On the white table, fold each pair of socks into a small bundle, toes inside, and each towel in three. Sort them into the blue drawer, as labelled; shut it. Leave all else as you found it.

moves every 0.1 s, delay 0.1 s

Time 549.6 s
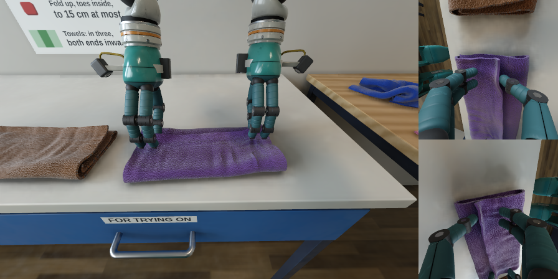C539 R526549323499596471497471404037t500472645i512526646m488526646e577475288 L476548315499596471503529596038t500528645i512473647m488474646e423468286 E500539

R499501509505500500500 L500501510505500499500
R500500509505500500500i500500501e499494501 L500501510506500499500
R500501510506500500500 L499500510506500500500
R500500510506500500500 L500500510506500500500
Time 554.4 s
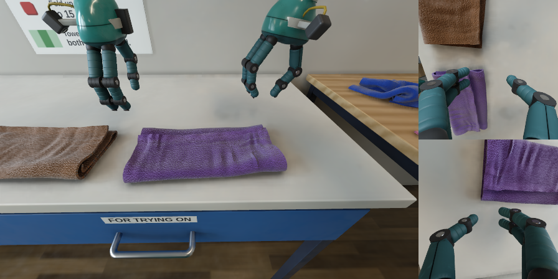C539 R533535337482598499403482486036t500473646i512526647m488526647e592464284 L461534331500600506501494600066t500542645i512459647m488459646e406455279 E500539

R503500500499518503500 L492499499
R503500499500518503500 L492498500501500500500
R503500499502518504500e513495494 L492499500
R503500498503518504500 L493499499501500500500
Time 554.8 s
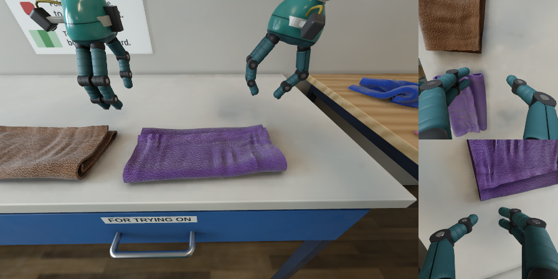C539 R534535337477597507404476516036t500473646i512526647m488526647e597463282 L457533331500600507501493600066t500542645i512459647m488459646e404453278 E500539

R503500498504518504500 L493499499
R503500498505517505500 L492498500501499500500
R503501498505517505500 L493498500
R503501499504517504500 L493499500501500500500
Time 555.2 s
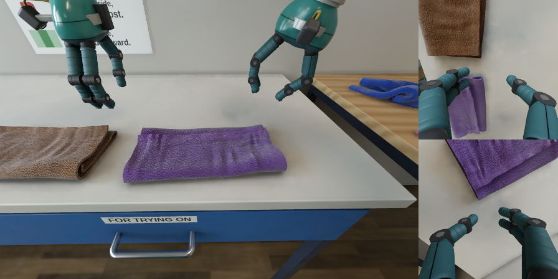C539 R535535337474595518412469536036t500473646i512526647m488526647e604461278 L455532330500600509501491600066t500542645i512459647m488459646e401453276 E500539

R502501499504517504500 L493499500
R502501499504516504500 L493499500
R503500499504516504500 L494499499501500500500
R502500498505516504500e506496495 L494499499
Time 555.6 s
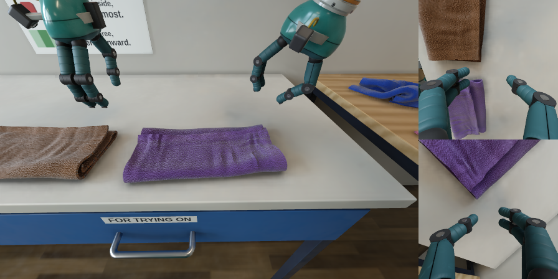C539 R536535336474592530425461554036t500473646i512526647m488526647e608461276 L452532330500600510501490600066t500542645i512459647m488459646e399452275 E500539

R502501498505515504500 L493498500
R502501499504515504500 L494499500501499500500
R501502499503515504500 L495500500
R501501499504514503500 L495499500
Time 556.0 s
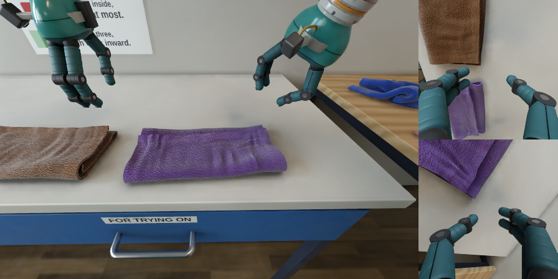C539 R537535336477588541441454566036t500473646i512526647m488526647e610461274 L449532330500599511500489599066t500542645i512459647m488459646e397452273 E500539

R502501499504513503500 L495498500
R502501499503513503500 L495499499501500500500
R501501499503513503500 L495500499
R501501499503512503500 L495500500
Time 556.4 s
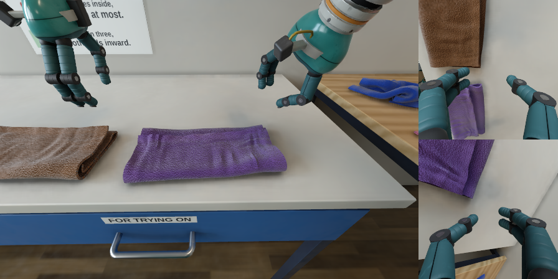C539 R537536336483584551459447574036t500473646i512526647m488526647e611464274 L447531330500599512500488599066t500542645i512459647m488459646e396452272 E500539

R501501499503511503500 L495499501
R501502499503511503500 L496499500501500500500
R501502499503510503500 L496500500
R500501499503510503500 L496500500
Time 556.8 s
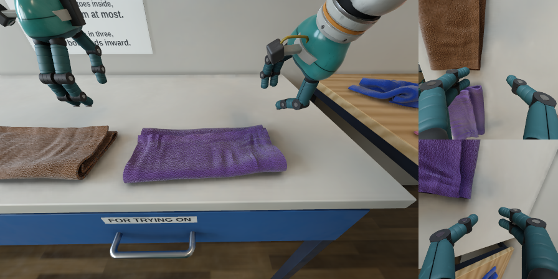C539 R538536335487582556472443577036t500473646i512526647m488526647e611467273 L445531330500599513500487599066t500542645i512459647m488459646e394451271 E500539

R501501500503510502500 L496500500
R501501500503510502500 L496500500
R501501499503509502500e497504503 L497500500501500500500
R500502499502509502500 L497500500
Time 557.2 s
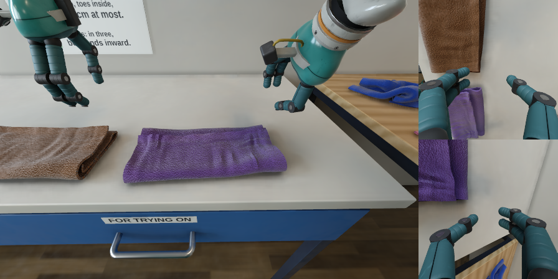C539 R539537335493579561485439578036t500473646i512526647m488526647e610470274 L443531330500599513500487599066t500542645i512459647m488459646e393451270 E500539

R500502499502509502500 L497499500
R501501499503509502500 L496498500
R501501499503508502500 L497500499
L498501500
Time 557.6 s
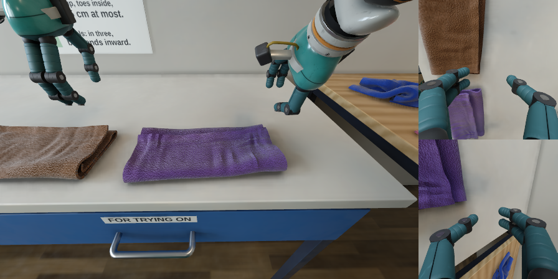C539 R539537335498576564497436576036t500473646i512526647m488526647e608473275 L442531330500599514500486599066t500542645i512459647m488459646e392451270 E500539

R500500500500501501500
L500500500
hold
hold
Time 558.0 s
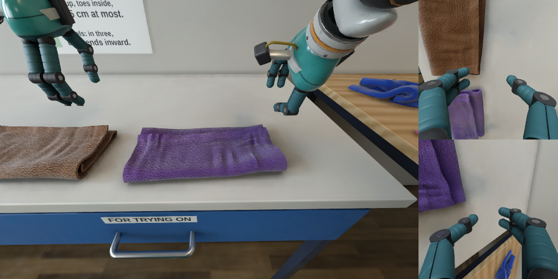C539 R539537335498576564499436576036t500473646i512526647m488526647e608473275 L442531330500599514500486599066t500542645i512459647m488459646e392451269 E500539

B497503500
B491507500
B483512500
B476517500
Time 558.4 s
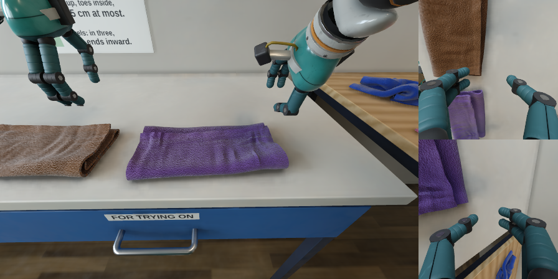C539 R539537335498577564498436577036t500473646i512526647m488526647e609473276 L442531330500599513500487599066t500542645i512459647m488459646e393451270 E500539

B470522500
B464526500
B460529499
B456532499
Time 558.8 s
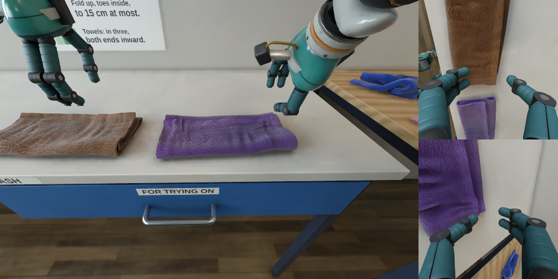C539 R539537335498577564498436577036t500473646i512526647m488526647e608473275 L442531330500599514500486599066t500542645i512459647m488459646e392451269 E500539

B453534500
B450535500
B449537499
B449537499
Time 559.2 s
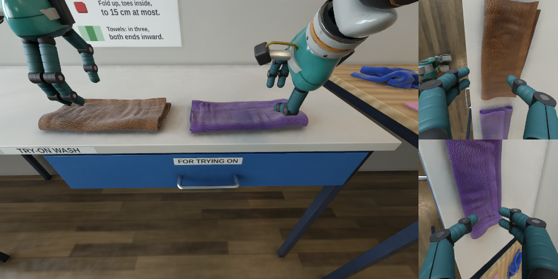C539 R539537335498576564498436576036t500473646i512526647m488526647e608473275 L442531330500599514500486599066t500542645i512459647m488459646e392451269 E500539

B450537500
B451535500
B454533500
B457531500
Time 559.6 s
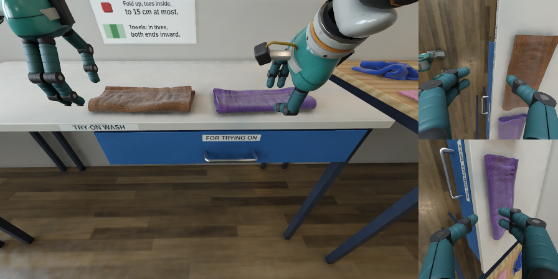C539 R539537335498576564498436576036t500473646i512526647m488526647e608473275 L442531330500599514500486599066t500542645i512459647m488459646e392451270 E500539

B462528499
B467524499
B472520500
B478516500
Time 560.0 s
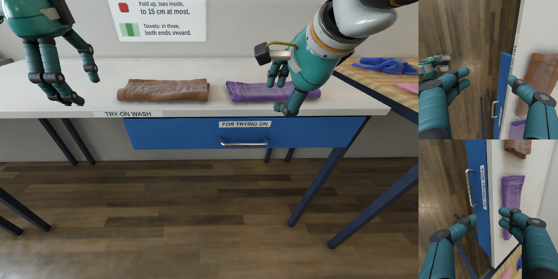C539 R539537335498576565498435576036t500473646i512526647m488526647e608473275 L442531330501599514500486599066t500542645i512459647m488459646e392451270 E500539

B485511500
B493505500
hold
hold
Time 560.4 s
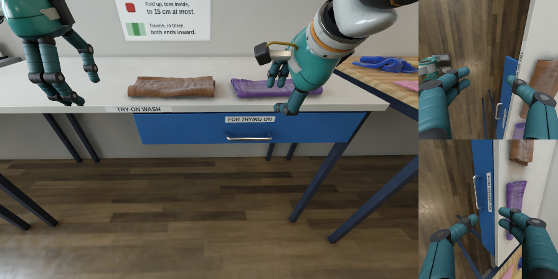C539 R539537335498576564498436576036t500473646i512526647m488526647e608473275 L442531330500599514500486599066t500542645i512459647m488459646e392451269 E500539

hold
hold
hold
hold
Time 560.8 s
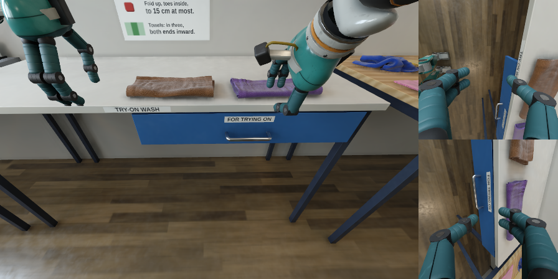C539 R539537335498576564498435576036t500473646i512526647m488526647e608473275 L442531330500599514500486599066t500542645i512459647m488459646e392451270 E500539

hold
E498501
E484506
E464513
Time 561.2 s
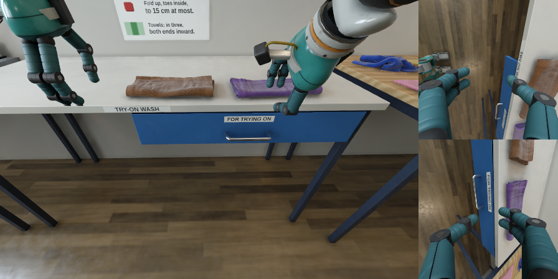C539 R537537335497576564497436576036t500473646i512526647m488526647e607473277 L440531329500599514498486599066t500542645i512459647m488459646e392451268 E499539

E452517
E458514
hold
hold
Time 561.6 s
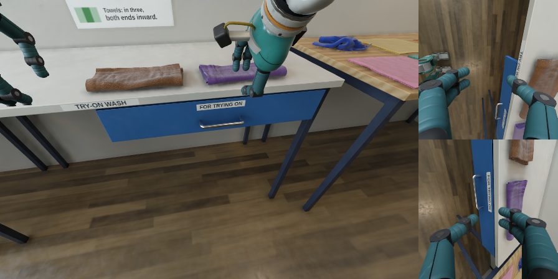C543 R518536340486576563484436575036t500473646i512526647m488526647e598472295 L424529318498599514481486597066t500542645i512459647m488459646e387450249 E489543

hold
hold
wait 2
R499507500t500502500i500498500m500498500
R499514500t500503499i500497499
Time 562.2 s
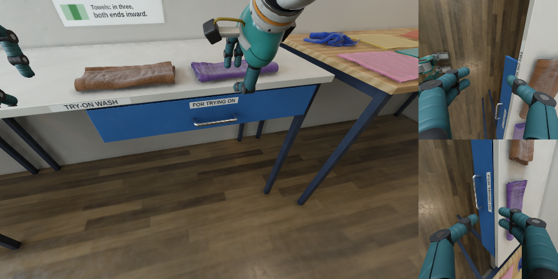C543 R517536341485576563483435574036t500473646i512526647m488526647e596472296 L423529317498599514480486597066t500542645i512459647m488459646e386450247 E488543

R499519501t500510497i500492498m500492498
R498520503t500502500i500498500m500498500
R497524503t500508498i500494499m500493499
R497526504t500497502i500502501m500502501
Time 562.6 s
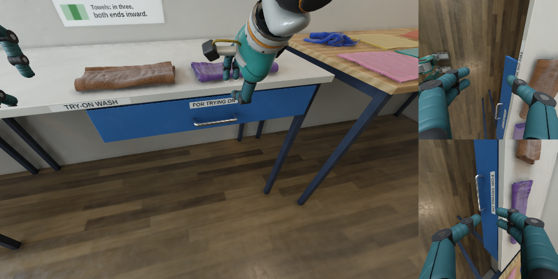C543 R516544341485577563483436575025t500479644i512521646m488522646e595478296 L423529317498599513480486597066t500542645i512459647m488459646e386450247 E488543

R497528505i500501501m500501501e492515500
R497528507i500502501e491514500
R497528508e491515499
R497526508
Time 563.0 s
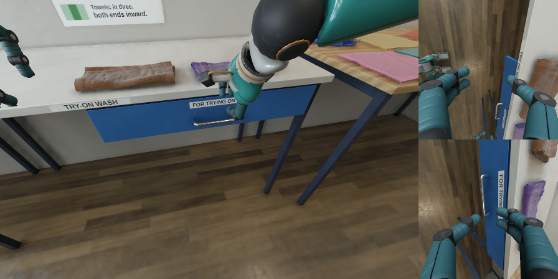C543 R515558345485577563483436575028t500477646i512522647m488522647e591485296 L423529317498599514480486597066t500542645i512459647m488459646e386450247 E488543

R497522509
R497520509
R497516509
R498514508
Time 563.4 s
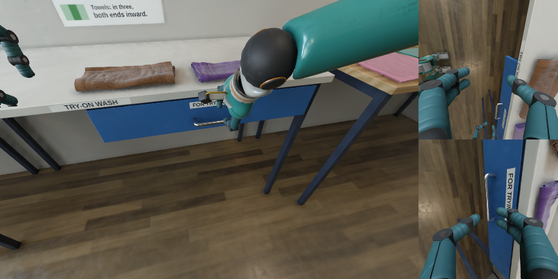C543 R514566348485577563483436575028t500477646i512522647m488522647e587491295 L423529317498599514480486597066t500542645i512459647m488459646e386450247 E488543

R499508505
hold
hold
hold
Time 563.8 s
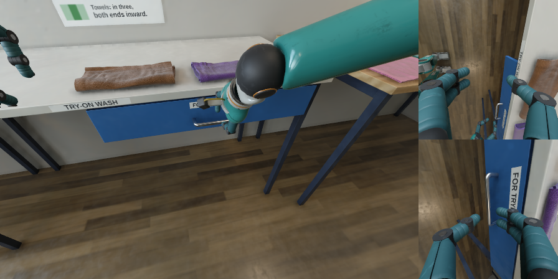C543 R513569350485576563483436574028t500477646i512522647m488522647e586492295 L423529317498599514480486597066t500542645i512459647m488459646e386450247 E488543

hold
Rt500501500i500499500m500499500
R500501502
R499503503
R498505503
R499505503
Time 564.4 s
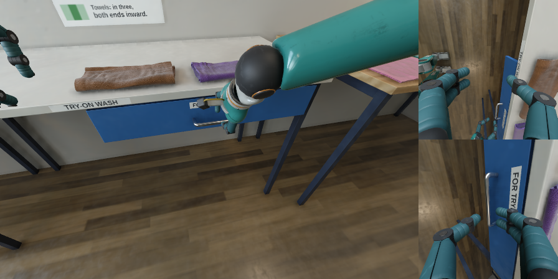C543 R513570351485576563483436574026t500478646i512521647m488521647e585493295 L423529317498599513480486597066t500542645i512459647m488459646e386450247 E488543

R499505504
R499505504
R499505503
R499504503
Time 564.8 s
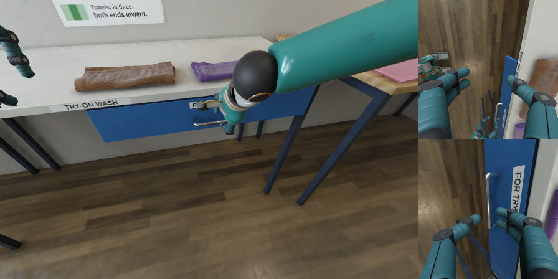C543 R512572352485576563483436574026t500478646i512521647m488521647e584494295 L423529317498599513480486597066t500542645i512459647m488459646e386450247 E488543

R499504503
R499504503
R499505504
R499505504
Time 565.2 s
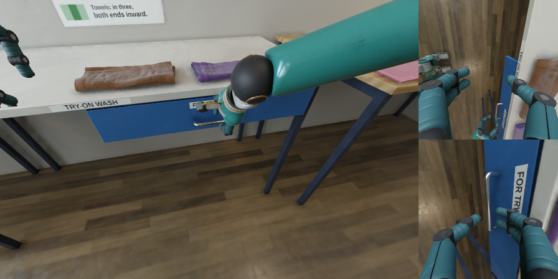C543 R512574354485576563483436574026t500478646i512521647m488521647e582495295 L423529317498599514480486597066t500542645i512459647m488459646e386450247 E488543

R499504503
R499504503e495499502
R499504503
R499504504
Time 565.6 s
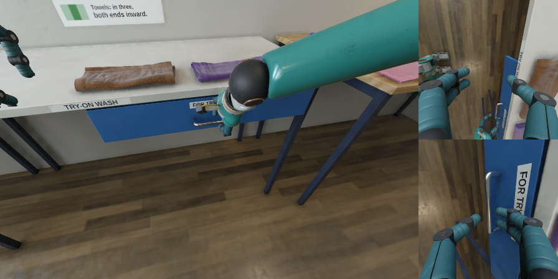C543 R512576355485576563483435574026t500478646i512521647m488521647e581495295 L423529316498599513480486597066t500542645i512459647m488459646e386450247 E488543

R499505504
R499505503
R499504503
R499504503
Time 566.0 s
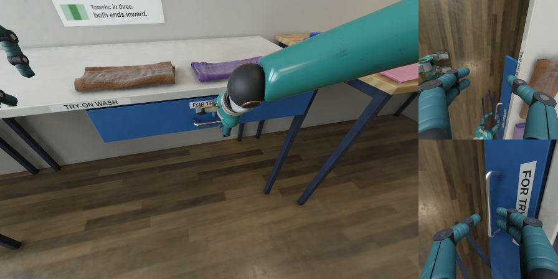C543 R511578357485576563483436574026t500478646i512521647m488521647e579496295 L423529317498599514480486597066t500542645i512459647m488459646e386450247 E488543

R499505504
R499505503
R499504503
R499504503
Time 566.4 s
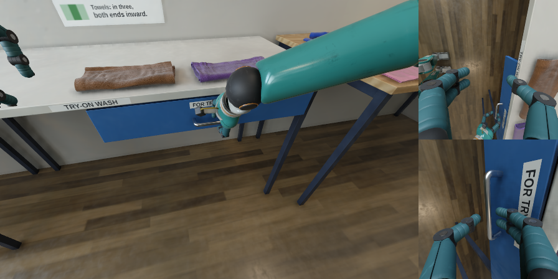C543 R511580358485576563483436574026t500478646i512521647m488521647e577498295 L423529317498599514480486597066t500542645i512459647m488459646e386450247 E488543

R499504504
R499505504
R499505503
R499504503
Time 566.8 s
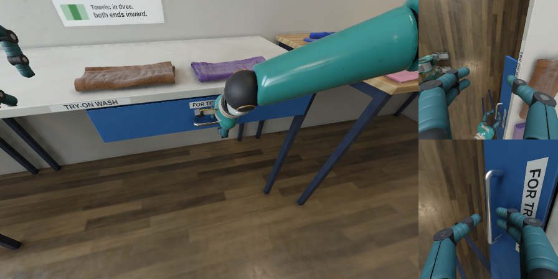C543 R510582360485576563483436574026t500478646i512521647m488521647e576499294 L423529317498599513480486597066t500542645i512459647m488459646e386450247 E488543

R499504503
R499504504
R499505504
R499505504
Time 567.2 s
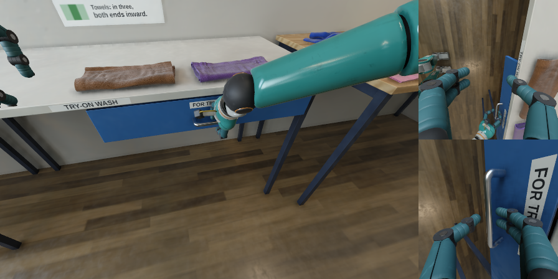C543 R510584361485576563483435574026t500478646i512521647m488521647e574500294 L423529317498599514480486597066t500542645i512459647m488459646e386450247 E488543

R499504503
R499502502
hold
hold
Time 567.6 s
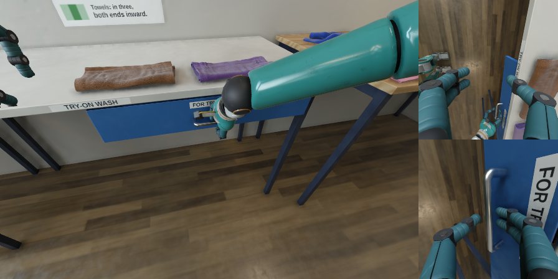C543 R509585362485576563483435574026t500478646i512521647m488521647e572501294 L423529317498599514480486597066t500542645i512459647m488459646e386450247 E488543

hold
Rt500506500i500495500m500494500
hold
Rt500506500i500495500m500494500
Rt500506500i500495500m500494500
Rt500506500i500495500m500494500
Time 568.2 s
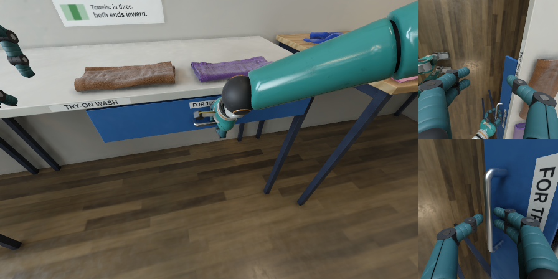C543 R509585362485576563483435574015t500484646i512516647m488516647e572501294 L423529317498599514480486597066t500542645i512459647m488459646e386450247 E488543

Rt500506500i500495500m500494500
Rt500506500i500495500m500494500
Rt500506500i500495500m500494500
Ri500495500m500494500
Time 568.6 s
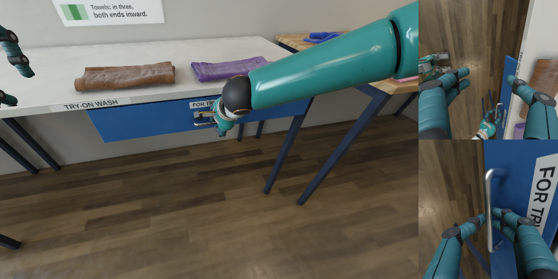C543 R510585362485576563483435574002t500491646i512511647m488509647e572501294 L423529317498599513480486597066t500542645i512459647m488459646e386450247 E488543

Rt500501500i500494500
Rt500506497i500497498m500495497
Rt500515492i500491495m500489494
Rt500522487i500486492m500483491
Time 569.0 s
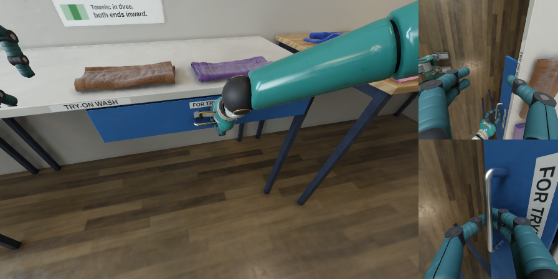C543 R510585362485576563483435574000t500493646i512507647m488506647e572501294 L423529317498599513480486597066t500542645i512459647m488459646e386450247 E488543

Rt500523486i500484492m500482491
hold
Rt500520488m500483491
hold
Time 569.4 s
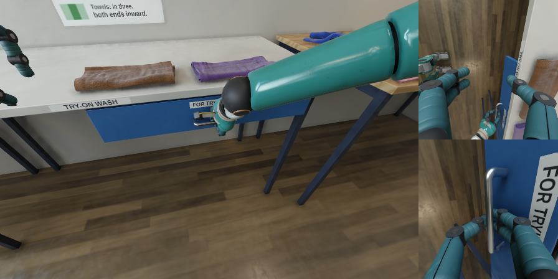C543 R510586362485577563483436575000t500497644i512504645m488504646e572501293 L423529317498599513480486597066t500542645i512459647m488459646e386450247 E488543

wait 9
R501497497
R501497493
R502497489
R503496485
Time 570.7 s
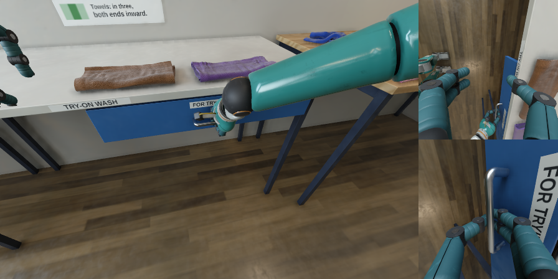C543 R510586360485576563483436574000t500498644i512505646m488505646e573501293 L423529316498599513480486597066t500542645i512459647m488459646e387450247 E488543

R503496483
R503496483
R503496484
R503496484
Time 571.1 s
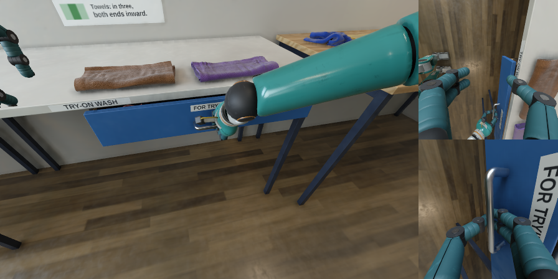C543 R511586356485577563483436575000t500497644i512505646m488505646e577502292 L423529316498599513480486597066t500542645i512459647m488459646e386450247 E488543

R503496483
R503496482
R503496481
R503496481
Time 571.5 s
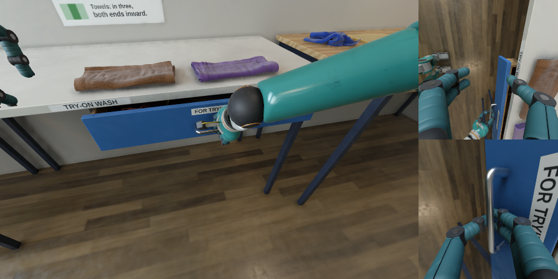C543 R512586351485577563482436575000t500497644i512505646m488505646e580503291 L423529316498599513480486597066t500542645i512459647m488459646e386450247 E488543

R503496480
R503496479
R504496478
R504496478
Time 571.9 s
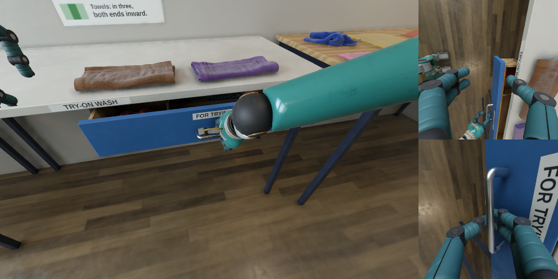C543 R514586345485577563482436574000t500497644i512505646m488505646e584504290 L423529316498599513480486597066t500542645i512459647m488459646e386450247 E488543

R504496478
R504496477
R504496476
R504496476
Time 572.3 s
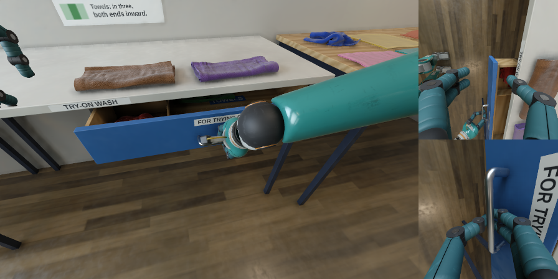C543 R515586337486577563482436575000t500497644i512505646m488505646e587505288 L423529316498599513480486597066t500542645i512459647m488459646e386450247 E488543

R504496475
R504496474
R504496474
R504495474
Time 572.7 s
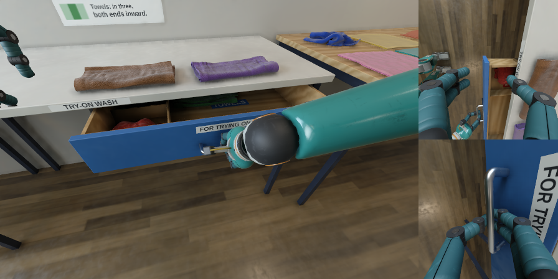C543 R517586328486577563482436575000t500497644i512505646m488505646e591507285 L423529316498599513480486597066t500542645i512459647m488459646e386450247 E488543

R504495473
R504495472
R504495472
R504495473
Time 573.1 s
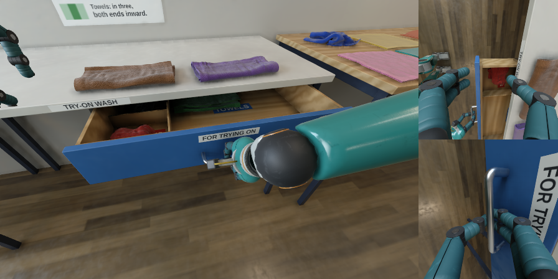C543 R519586321486577563482436575000t500497644i512505646m488505646e594509283 L423529316498599513480486597066t500542645i512459647m488459646e386450247 E488543

R503495473
R503495472
R503495472500500501500
R503495472
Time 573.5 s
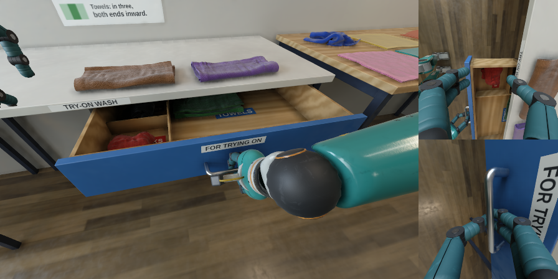C543 R521586312486577563483436575000t500497644i512505646m488505646e597512279 L423529316498599513480486597066t500542645i512459647m488459646e386450247 E488543

R503495472500500500500
R503495472500500500500
R503495473
R503495473
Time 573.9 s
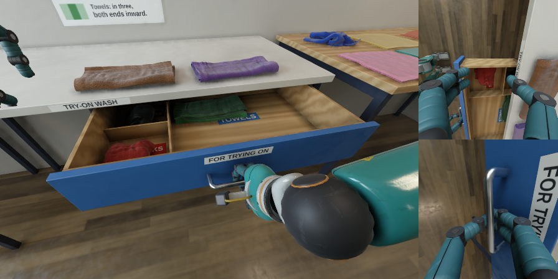C543 R523586303486577563483436575000t500497644i512505646m488505646e599514276 L423529316498599513480486597066t500542645i512459647m488459646e386450247 E488543

R502495474
R502495474
R502495475
R502495475
